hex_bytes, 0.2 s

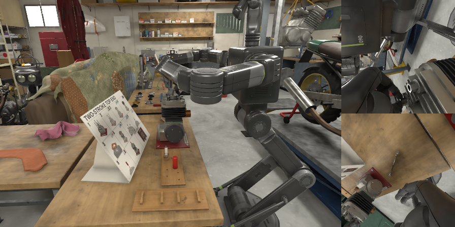R -12 235 1340, 24 0 -97, -2 100 -1, 66, tips 15 6 124, 24 87 125, 6 88 126, -10 40 66, -21 39 59. L 41 247 1030, -20 66 72, -98 -7 -21, 0, tips 11 -43 122, 16 -57 125, 7 -44 67, -10 -41 60, -22 -40 54. Base. Camera 499, -1 33 94, 100 2 0

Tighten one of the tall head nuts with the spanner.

8008008008008008004F5800800800800800800800800800800800800800800800800800800800800800FEB7F67EC7F58017F48038007FF7F38007F37EC7F37F27F3800800800
